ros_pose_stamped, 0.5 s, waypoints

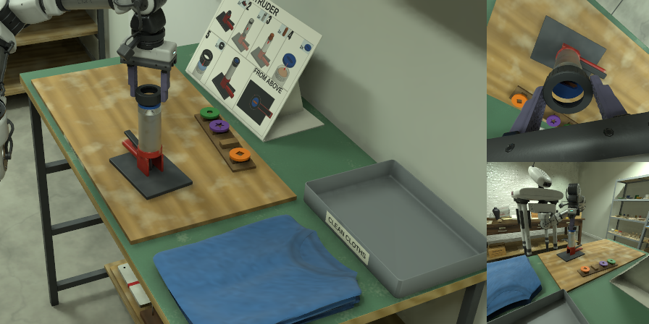R 624 40 225, 0 0 -100, -73 69 0, 59. Base. Camera 16 -1395 1087, 43 72 -55, 88 -48 5
pose: {position: {x: 0.6238, y: 0.0402, z: 0.2249}, orientation: {x: -0.396, y: 0.918, z: 0.000, w: 0.002}}
gripper: {position: 0.0588}
base: {forward: 0.0000, left: 0.0000, turn_left: 0.000}

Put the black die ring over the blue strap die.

pose: {position: {x: 0.6238, y: 0.0401, z: 0.2131}, orientation: {x: -0.396, y: 0.918, z: 0.000, w: 0.002}}
gripper: {position: 0.0455}
base: {forward: -0.0002, left: -0.0002, turn_left: 0.000}
